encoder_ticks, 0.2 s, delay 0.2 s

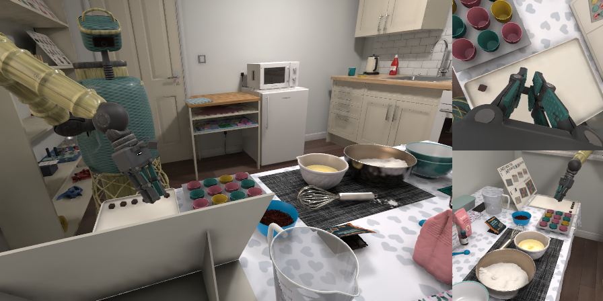R joints 139 25 34 107 -60 -33 23, 788 -82 83, 35 22 -91, 54 -84 0, 14. Torso joints 398. Base. Camera 1374 -229 424, -77 53 -37, 58 81 -5
3629,2328,2440,3270,1364,1670,2307,14,398,0,0,2048

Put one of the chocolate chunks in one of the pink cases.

3574,2244,2493,3166,1402,1644,2312,11,399,0,0,2048
